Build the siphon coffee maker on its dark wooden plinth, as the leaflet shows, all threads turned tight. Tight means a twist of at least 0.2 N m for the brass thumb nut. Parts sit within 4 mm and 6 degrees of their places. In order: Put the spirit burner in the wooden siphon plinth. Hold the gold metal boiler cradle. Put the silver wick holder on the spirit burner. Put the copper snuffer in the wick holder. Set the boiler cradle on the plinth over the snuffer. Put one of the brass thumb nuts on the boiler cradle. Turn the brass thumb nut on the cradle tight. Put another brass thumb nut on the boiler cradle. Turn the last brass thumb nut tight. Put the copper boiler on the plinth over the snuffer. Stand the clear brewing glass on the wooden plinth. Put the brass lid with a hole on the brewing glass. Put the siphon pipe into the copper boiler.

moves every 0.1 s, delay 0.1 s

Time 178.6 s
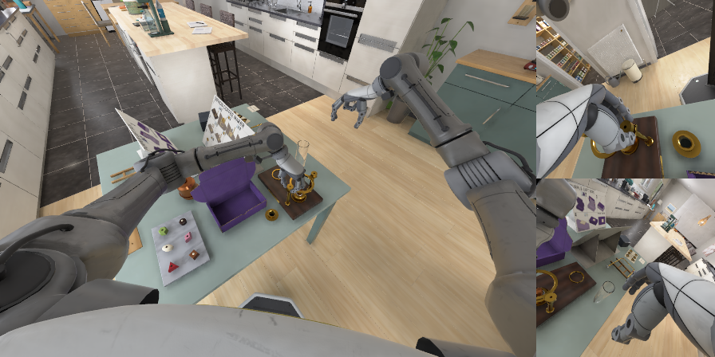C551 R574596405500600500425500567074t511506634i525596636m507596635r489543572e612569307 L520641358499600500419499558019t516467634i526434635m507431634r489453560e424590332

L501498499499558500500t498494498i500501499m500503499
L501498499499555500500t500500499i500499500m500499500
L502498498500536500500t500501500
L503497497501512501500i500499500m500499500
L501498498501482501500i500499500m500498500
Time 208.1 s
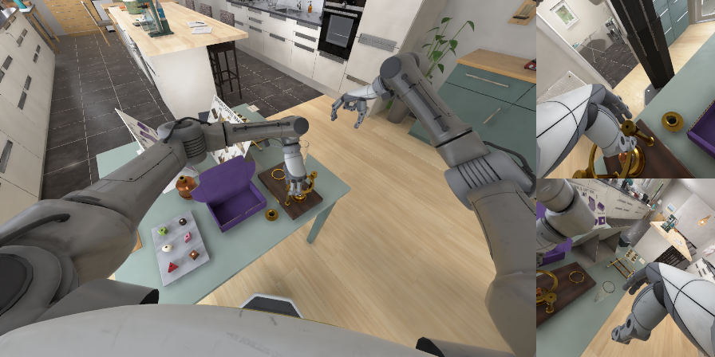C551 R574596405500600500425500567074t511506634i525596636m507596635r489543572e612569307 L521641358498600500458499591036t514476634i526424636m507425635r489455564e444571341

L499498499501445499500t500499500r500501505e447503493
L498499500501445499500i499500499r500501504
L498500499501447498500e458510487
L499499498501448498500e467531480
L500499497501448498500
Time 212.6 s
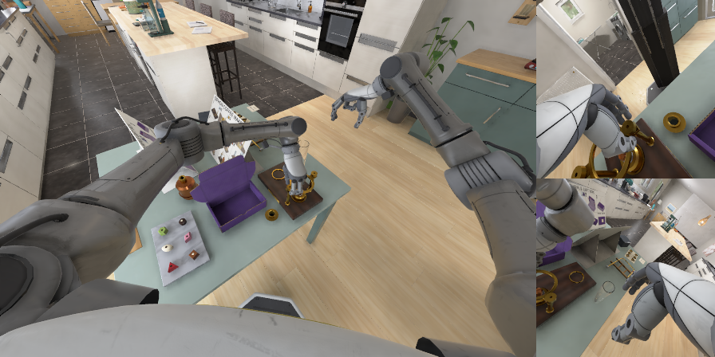C551 R574596405500600500425500567074t511506634i525596636m507596635r489543572e612569307 L521641358498600501453499588031t514475634i526427635m507429635r489457568e442571341

L499498499499470498500i500504500m500504500
L499499498499489498500i500505500m500504500
L500500499m500499500
Li500505500m500498500
Lt501492499i500503499m500503499
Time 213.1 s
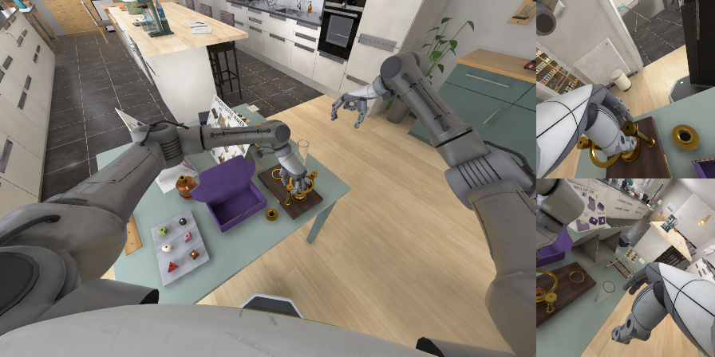C551 R574596405500600500425500567074t511506634i525596636m507596635r489543572e612569307 L521641358499600499425500566027t514475635i526433636m507432635r489457571e428572340

Lt501484497i499506498m500508498r500500497
Lt502479494i498509496m499511496
L498499499501504500500t501487496i498507497m500506497r500500497
L499499499501521500500t501488497m500506498r500500497
L499499499500538500500t500488497i499508498r500500497e544495505
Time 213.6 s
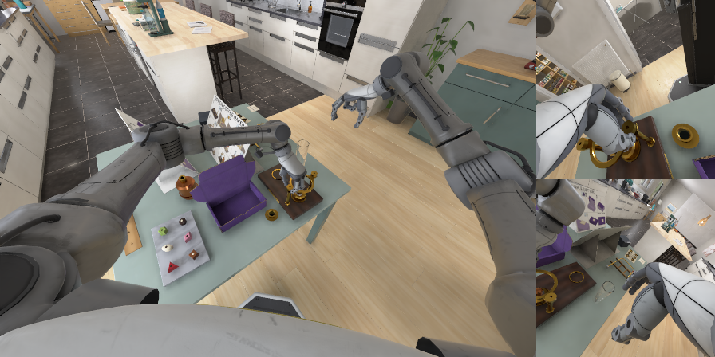C551 R574596405500600500425500567074t511506634i525596636m507596635r489543572e612569307 L521641358500600500429500570020t515469634i525433635m507434635r489456568e428573340

L499499498500546500500t500487496i499511497m500507497r500500497
L499499498500548500500t500490497i499507498m500505498
L499499498500548501500t500497499i499502499m500501499r500500501
L499498499500544501500t500501500i499499500m500499500r500500502e550492497
L498498499500527501500i500499500m500498500
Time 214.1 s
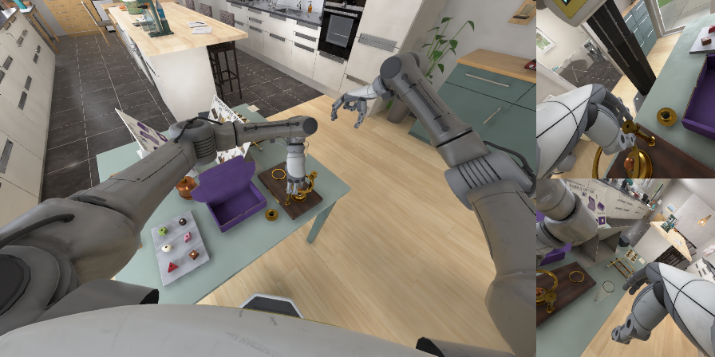C551 R574596405500600500425500567074t511506634i525596636m507596635r489543572e611569307 L521641358501600499503501600020t515469633i525432635m506435634r489456565e451571341

L497498500501505501500t500501500
L497499500501480501500t500501500i500500499m500499500
L498500500501461501500t499503500i500497499m500497500
L498500500500451500500t499506500i500492499m500491500r500500502e457506502
L499499499500454499500i500493500m500490500r500500503
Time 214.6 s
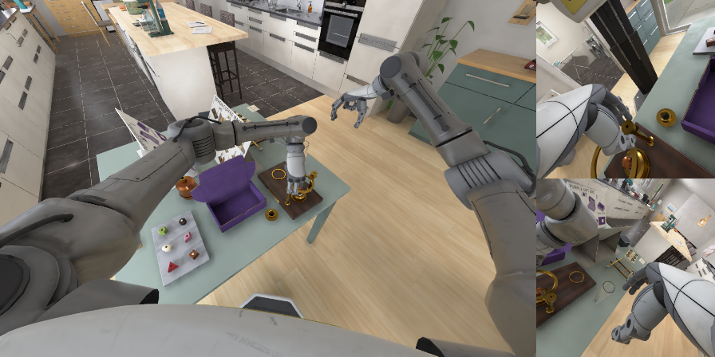C551 R574596405500600500425500567074t511506634i525596636m507596635r489543572e611569307 L521641359499600500482499598027t515472633i526429635m507430635r489456567e450570341

L499498499500472499500t500502501i500496501m500494501r500500503
L500498498499489499500i500500501r500500503
Lm500501500
L500499499
Lt501497500i500503500m500503500
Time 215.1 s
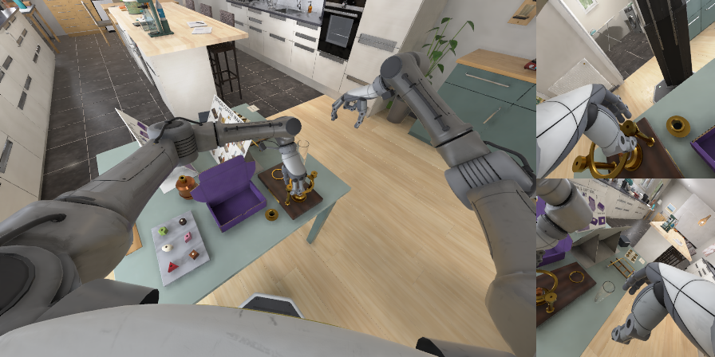C551 R574596405500600500425500567074t511506634i525596636m507596635r489543572e612569307 L521641358499600499449500586036t514475634i526423636m507423635r489457571e438571342

Lt501494500i500506500m500505500
Li500506500m500505500
Lt501495500i500506500m500505500
Lt501496500i500506500m500505500
Lt500500499i500502500m500505500
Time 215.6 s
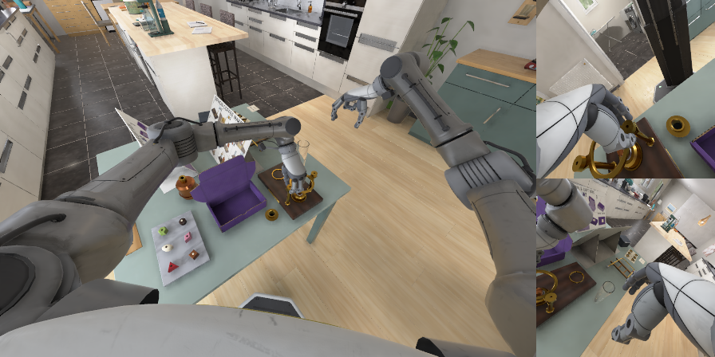C551 R574596405500600500425500567074t511506634i525596636m507596635r489543572e612569307 L521641359499600499449500586023t515469635i526430636m507430635r489456571e438571341

Lt500501500m500505500
Lt501490498i499507498m500504498
Lt503473491i498515495m500510495r500500497
Lt504467487i497518493m499513493
L499499499501503500500t503469488i497518494r500500497
L499499498501512500500t503470489r500500497
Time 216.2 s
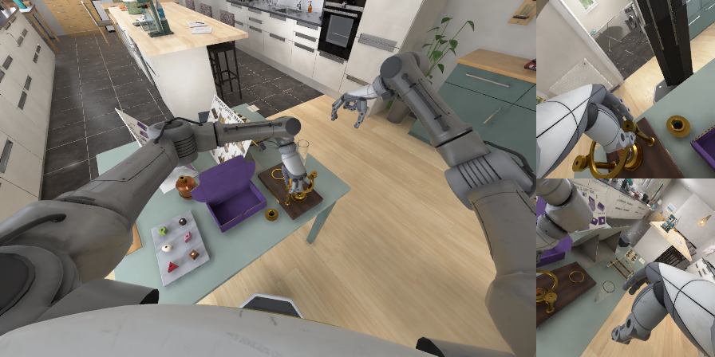C551 R574596405500600500425500567074t511506634i525596636m507596635r489543572e612569307 L521641359499600499449500586018t516467634i526432636m506434635r489456569e437571341

L499499498500522500500t503470488m500511495r500500497
L499499498500526500500t503470488r500500497
L499499498500527500500t503469487i496519493m501512495r500499497
L499499497500528500500t504465485i496522492m501513494r500499497e533494499
L498499497500528500500t504462482i495524490m500515493r500499497
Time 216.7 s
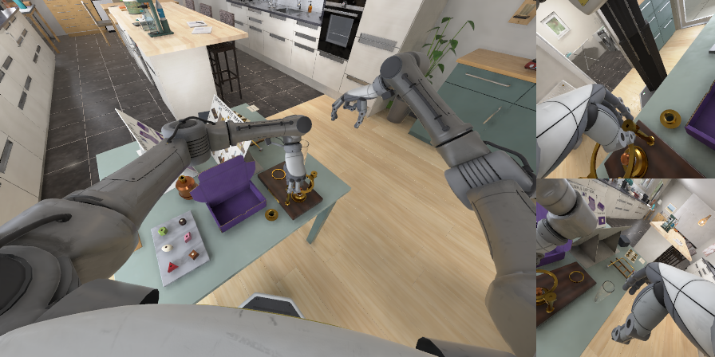C551 R574596405500600500425500567074t511506634i525596636m507596635r489543572e611569307 L521641358500600500483500599017t516466634i527432636m505435634r489456564e448571341

L498499498500528500500t505460480i495525490m500516492
L499498498500526501500t505459480i495524490r500499498
L499499498501516501500t504460480
L498499498t504460480r500498499
Lt504460480i496526489
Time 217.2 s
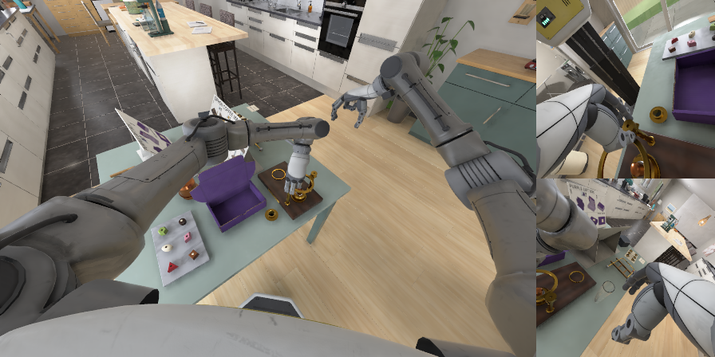C551 R574596405500600500425500567074t511506634i525596636m507596635r489543572e611569307 L521641358500600499525501597016t516466634i525432636m507436634r489454561e459569340

L496499499500500500500t504460480m499514493
L498499499t504460480
Lt504459480
Lt504460480
Lt504460480
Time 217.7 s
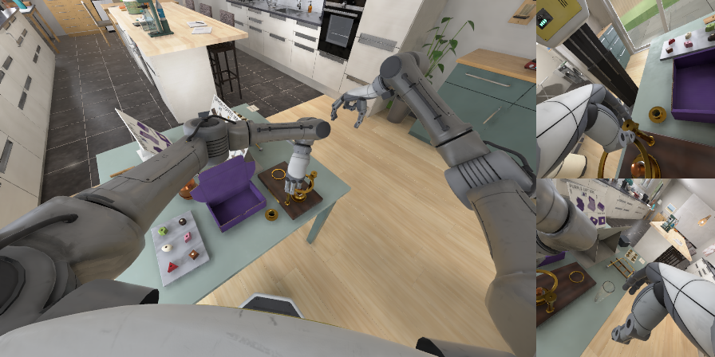C551 R574596405500600500425500567074t511506634i525596636m507596635r489543572e611569307 L521641358499600499527501596017t516466634i523431636m505436634r489453560e460569340

L499499499500500500500t503460480
Lt503460480
Lt503460481
L498499498t503460481
Lt502464484i499526489m500512494
Lt500482495i500511497m500506498
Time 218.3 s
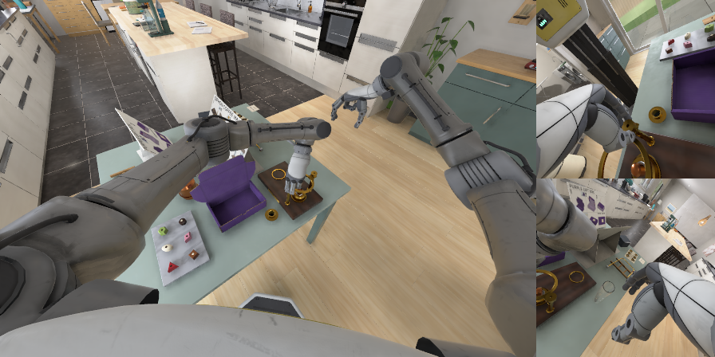C551 R574596405500600500425500567074t511506634i525596636m507596635r489543572e611569307 L521641358499600499527501596017t516466634i523431636m505436634r489453560e460569340

Lt500500499i499500500m500499500
L498499499t500500499i498499500
Lt500500499i499499500m500499500
Li499499500m500499500
Lt500501500i499498500m500498500
Lt499505500i499495499m500494500r500501502
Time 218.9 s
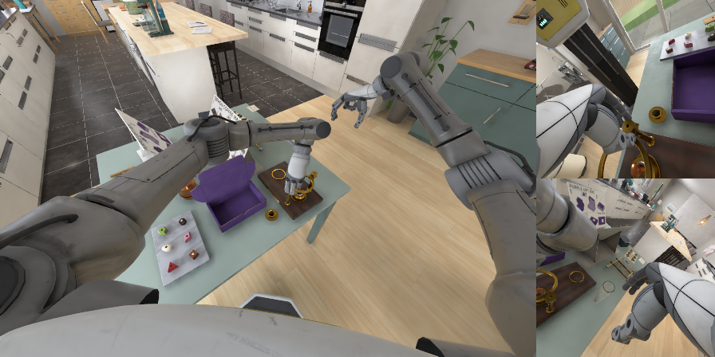C551 R574596405500600500425500567074t511506634i525596636m507596635r489543572e612569307 L521641358499600499527501596022t515469634i523428637m505434634r489453560e460569340

Lt499509500i501492499m501488500r500502505
Lt499506500i502495499m501491500r500501506
Li502499500m501496501r500501506
Lt500499500i502501500m501500501r500501505
Li501501500r500502504
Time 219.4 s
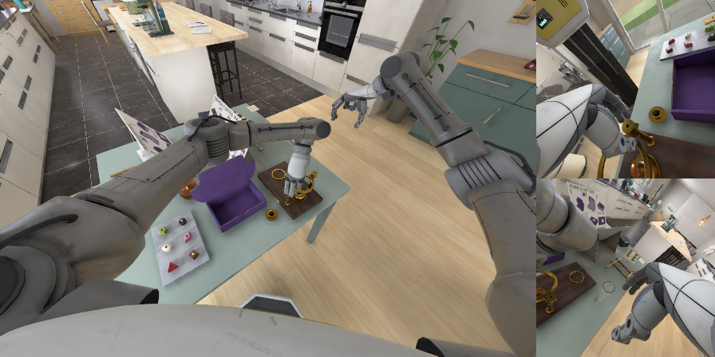C551 R574596405500600500425500567074t511506634i525596636m507596635r489543572e612569307 L521641358499600499527501596038t514476634i525422636m506423635r489455568e460569340

Lr500501503
hold
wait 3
L498498498
hold
hold
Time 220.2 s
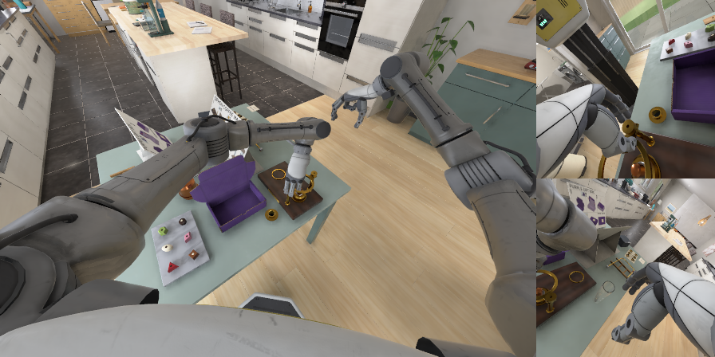C551 R574596405500600500425500567074t511506634i525596636m507596635r489543572e612569307 L521641358499600499527501596036t514475634i525423635m507423635r489456571e460569340

L497499499
L497499499500496500500
L497499499501477500500
L498499499501458500500
L497499499500448499500e451508502
L497499499500449499500
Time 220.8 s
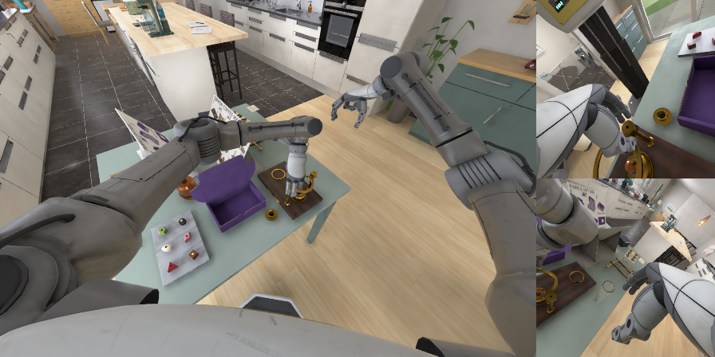C551 R574596405500600500425500567074t511506634i525596636m507596635r489543572e611569307 L520641358499600500496500600036t514475634i525423635m507423635r489456571e451570341

L498498499500467499500
L499499499499487499500
hold
Li500502500m500502500
L499499499500500499500t500497501i500505500m500505500
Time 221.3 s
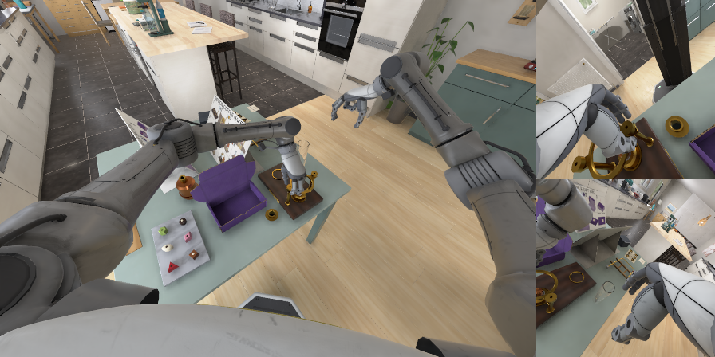C551 R574596405500600500425500567074t511506634i525596636m507596635r489543572e612569307 L521641358499600499450500586036t514475634i525423635m507423635r489456571e437572341

Lm500505500
Lt501496500i500505500m500505500
Lt501495500i500505500m500505500
Lt501495500i500505500m500505500
Lt501496500i500505500m500501500
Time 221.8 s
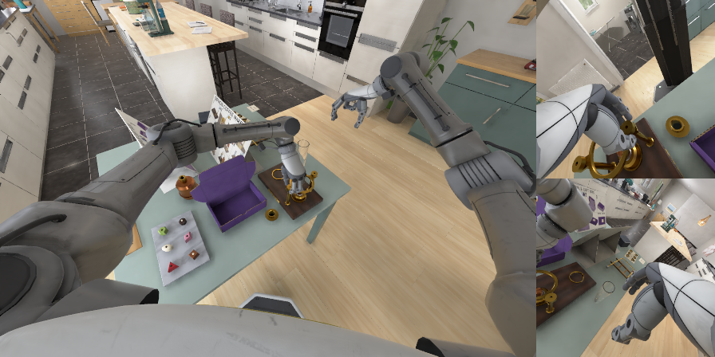C551 R574596405500600500425500567074t511506634i525596636m507596635r489543572e612569307 L521641358500600499450501586025t515471634i525430636m507430635r489456571e437572341

Lt500499500i500501500m500501500
L499499499t501484495i499507497m500508496r500500499
Lt503469488i498515494m499516493r500500497
L499499499501502500500t503470488
L499499498501511500500t503471488r500500497
L499499498500521500500t503471489r500500497
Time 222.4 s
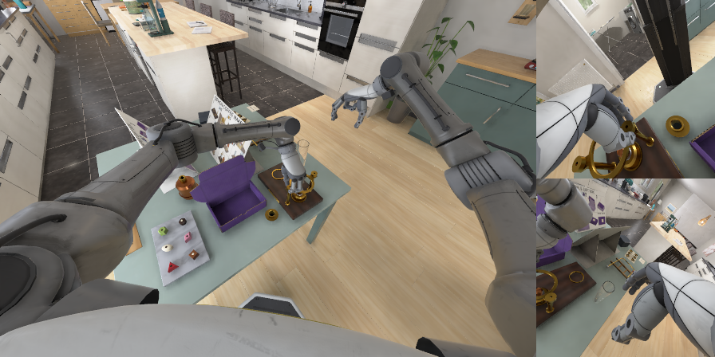C551 R574596405500600500425500567074t511506634i525596636m507596635r489543572e612569307 L521641358500600500450500587018t516466634i526433635m507432635r489456569e437572341

L500499498500526500500t503470487i497516494m500516493r500500497e532495501
L500499498500527500500t504466485i497518493m500517492r500500497
L499499498500528501500t504462482i496520492m500518491r500499497
L498498498500528501500t505459480i496521491m499518491r500499497
L496498498500528501500t505459480i496522491m499516492r500499497
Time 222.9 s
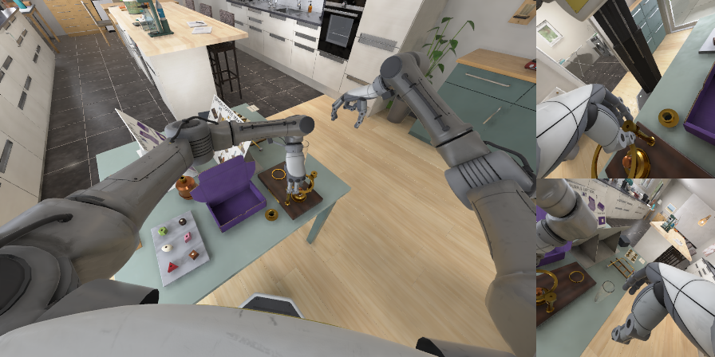C551 R574596405500600500425500567074t511506634i525596636m507596635r489543572e611569307 L521641358500600499492501600017t516467634i526433635m507436634r489456564e450570341

L496498498500526500500t505460480m499514493
L496498498500517500500t505460480i496523491r500499498
L495498498501508501500t504460481
Lt504461481i496525490m501511494r499499499
Lt504461481
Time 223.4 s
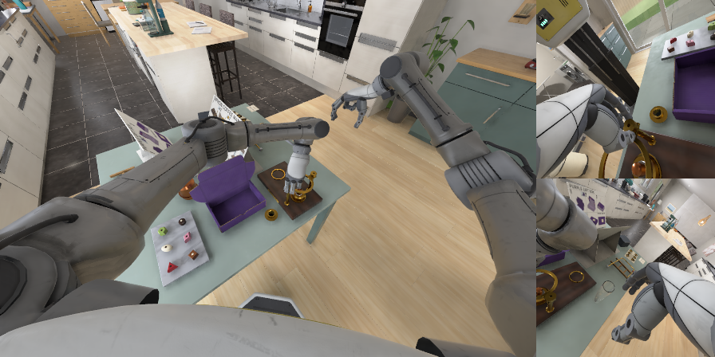C551 R574596404500600500425500567074t511506634i525596636m507596635r489543572e611569307 L521641358500600499526501596015t516466634i525431635m505439633r489454560e458570340

L498499499500500500500t504461481m500510495r500499500
L498499499t504461481
Lt504461481
Lt504461481
Lt504461481
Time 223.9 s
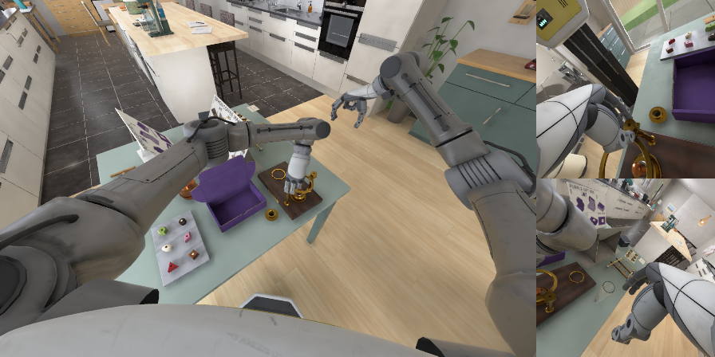C551 R574596405500600500425500567074t511506634i525596636m507596635r489543572e611569307 L521641358500600499527501596014t516465633i525431636m505439633r489453560e460570340

L499499498t503461481
Lt503461481i496526489
Lt503461481m501508496
Lt503461481
Lt502470488i499521493m500506497
Lt500490497i501507498m499502499
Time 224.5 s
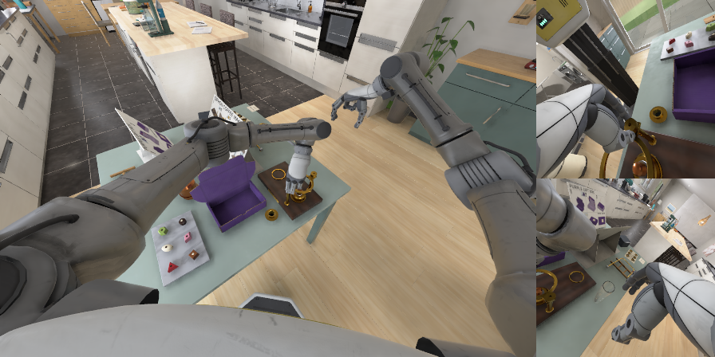C551 R574596405500600500425500567074t511506634i525596636m507596635r489543572e611569307 L522641358499600499527501596013t516465633i522431635m507440633r489453560e460570340

Lt500501500i501500500m499499500
Lt500501500i500499500m499497501
L497499499t500501500
Li500499500m500497501
Lt500502499i500497499m500496500
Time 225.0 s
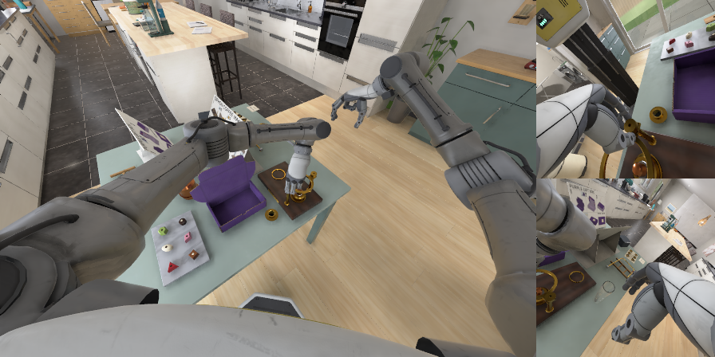C551 R574596405500600500425500567074t511506634i525596636m507596635r489543572e612569307 L521641358500600499527501596019t516468634i523429636m505439633r489453560e460570340

Lt499506500i501493500m501488501r500501503
Lt499509500i501493500m501484501r500503506
Lt499506501i501496500m501489502r500503507
Lt500502501i501500500m501496501r500502507
Li501502500
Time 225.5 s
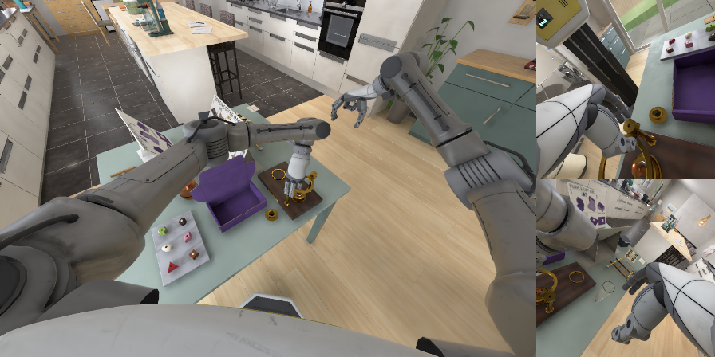C551 R574596405500600500425500567074t511506634i525596636m507596635r489543572e612569307 L521641358500600499527501596038t514476634i525421635m506423635r489456567e460570340

Lt500499500r500500503
hold
Lr500500501
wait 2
R494504502500502500500 L497489499
R487511507500505500500 L495479501500499500500t500502500i500499500m500498500e496485504
R478519513500509500500 L491473504500494500500t499504500i500496500m500496500e489481506
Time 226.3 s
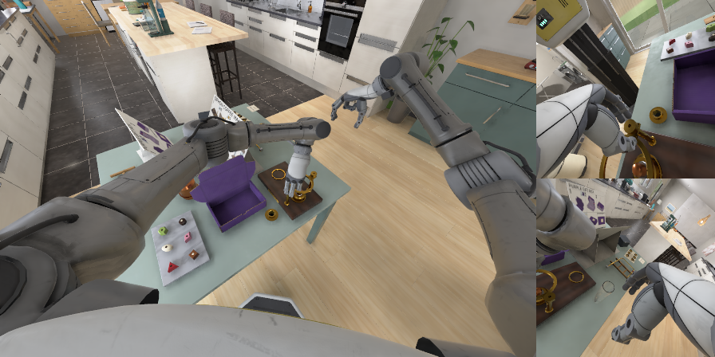C551 R573597405500600500426500567074t511506634i525596636m507596635r489543572e611569307 L521640358499600500527501596036t514475634i525423636m507423635r489457571e459569341

R472525518500512500500 L486471507500488500500e483483507
R468531521501514499500 L481472509500484500500e475486506
R466533522501515499500 L478472511500482500500e472487505
R465534521501515499500 L476474512499481499500e470487504
R467534521501515499500 L475475512499480499500e468489502
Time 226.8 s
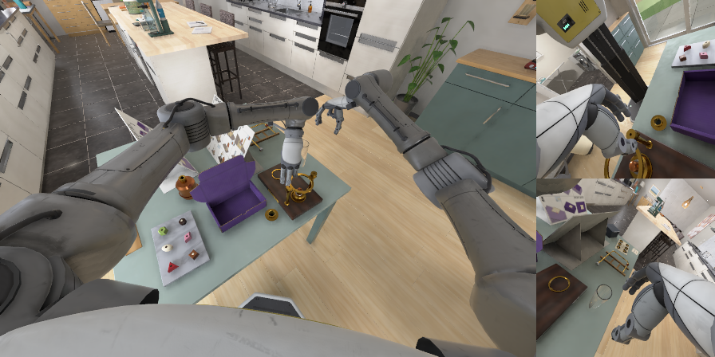C551 R560611415500600499442500582074t511506634i525596636m507596635r489543572e599576312 L514625362499600500505500600044t514479634i525419636m507419635r489457571e447560344

R470534519501514500500 L474477511500480500500
R474531516502513500500 L473478511500481500500
R482525510502510499500 L472479511500481500500
R490517505501506499500 L472480510499481500500
R497509501501503500500 L471482509499481500500
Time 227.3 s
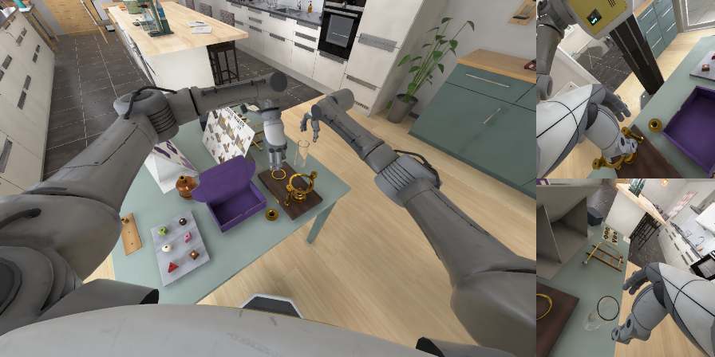C551 R546628425500600499463501593074t511506634i525596636m507596635r489543572e581581317 L501613369500600500470500595044t514479634i525419636m507419635r489457571e427554344

L470484509500481500500e466490492
L469485509500481500500e467489491
L468486509500481500500e467491489
L467489508500480499500e468495488
L467490508500480500500e468494486
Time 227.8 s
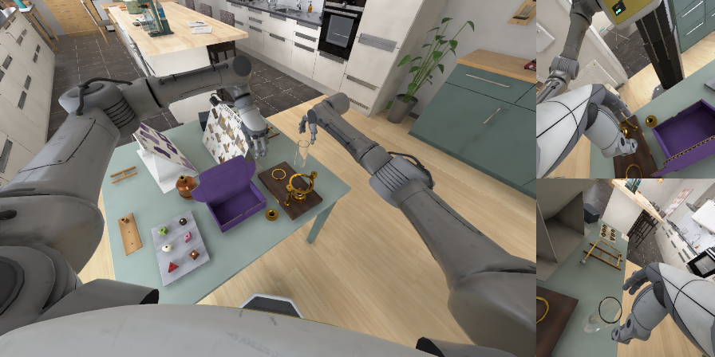C551 R546631426500600500465500594074t511506634i525596636m507596635r489543572e579582317 L485605375500600500438500579044t514479634i525419636m507419635r489457571e408548339

L466492507500481500500e469494485
L466495506500481500500e470495484
L466496506500481500500
L465498505500481500500
L465501503500481500500
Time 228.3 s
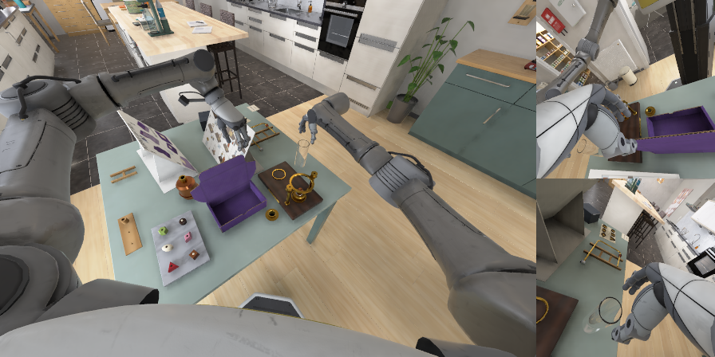C551 R546630426500600500465500594074t511506634i525596636m507596635r489543572e579582317 L467602379500600500414500552044t514479634i525419636m507419635r489457571e390544330

L465502503500481500500
L465504502500481500500
L466506501500481500500e478496480
L467509500500481500500e479494478
L467511500501480500500
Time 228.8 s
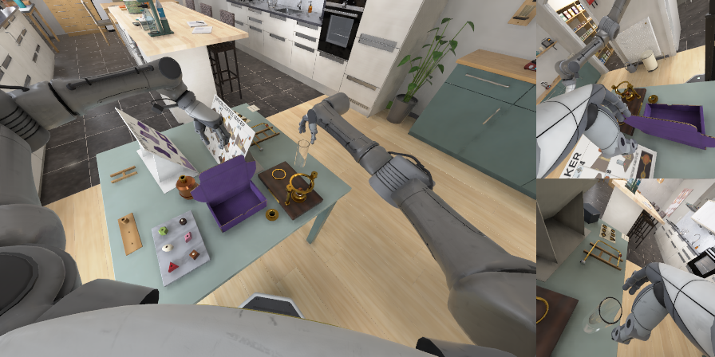C551 R546630426500600500465500594074t511506634i525596636m507596635r489543572e580582317 L448604381500600500402500519044t514479634i525419636m507419635r489457571e375542318

L468512499501480500500
L469514498500481500500
L469515497500481500500
L470517497501481500500
L471518496501481500500
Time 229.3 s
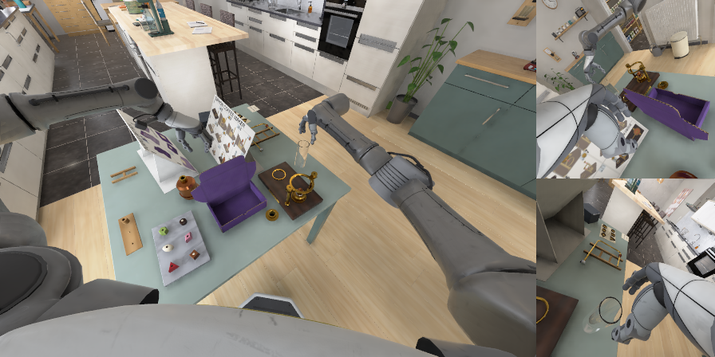C551 R546631426500600500465500594074t511506634i525596636m507596635r489543572e579582317 L430612382501600500402501482044t514479634i525419636m507419635r489457571e364540306

L472520495500481500500
L473521495500481501500
L474522494500481501500
L475522494501481500500e494498489
L476524493501481500500
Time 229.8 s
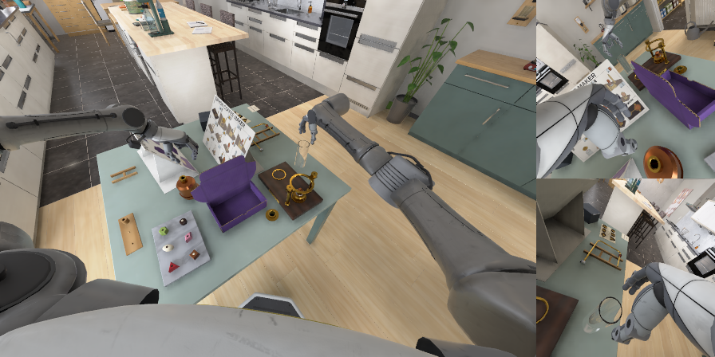C551 R546631426500600500465500594074t511506634i525596636m507596635r489543572e579582318 L415623380500600499414500449044t514479634i525419636m507419635r489457571e358539296

L478524494501481501500
L482523494500483501500
L488518495500488500500
L493512496501492500500
hold
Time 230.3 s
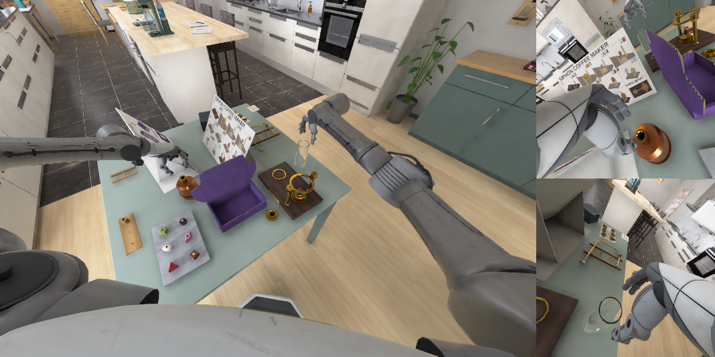C551 R546631426500600500465500594074t511506634i525596636m507596635r489543572e580582318 L404635378501600499433500426044t514479634i525419636m507419635r489457571e355540291

L501501498
hold
hold
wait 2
R501499497
R502499497 L503498498
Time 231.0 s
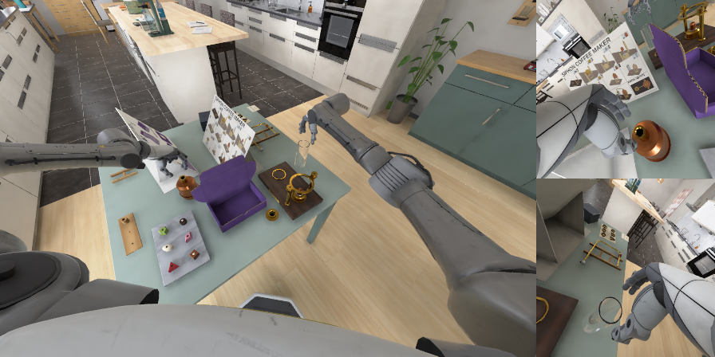C551 R546631426500600500465500594074t511506634i525596636m507596635r489543572e580582318 L404637377500600500436500423044t514479634i525419636m507419635r489457571e355541290

hold
hold
hold
L503508498500499500500t501496500i500504500m500503500
L505516497t501495500i500506500m500505500
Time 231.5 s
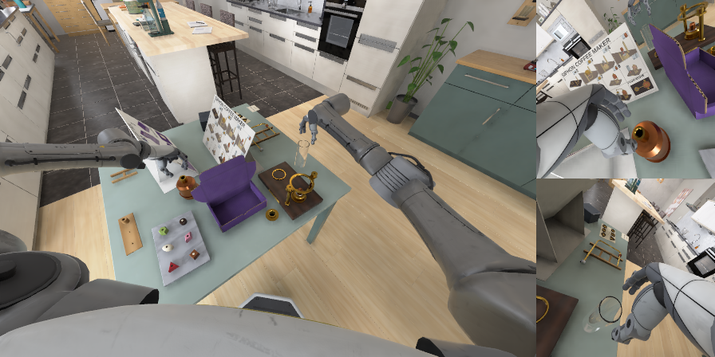C551 R546631426500600500465500594074t511506634i525596636m507596635r489543572e580583317 L404637377500600500436500423044t514479634i525419636m507420635r489457571e355541290

L504521498
L502522498t501490498i500504499m500504499r500500499
L502520498t500499500i500501500m500501500r500500501
L502516498i500499500
L501508499t499504501r500500501
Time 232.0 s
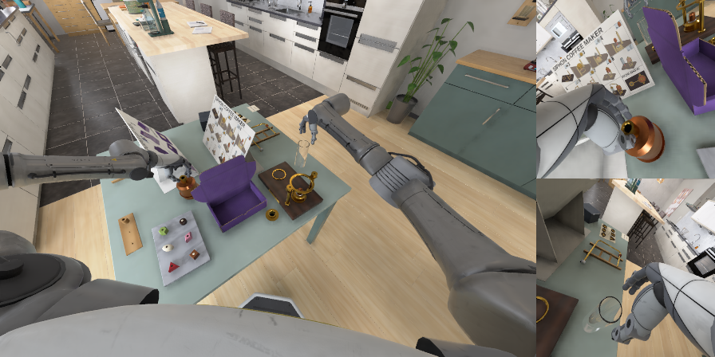C551 R546631426500600500465500594074t511506634i525596636m507596635r489543572e580582317 L405648377500600500436500423031t515472634i525426635m507425635r489457571e356548292

hold
hold
Lt500497500i500502500m500501500
Lt501494500i500505500m500505500
Lt501494500
Lt500499500i500505500m500505500
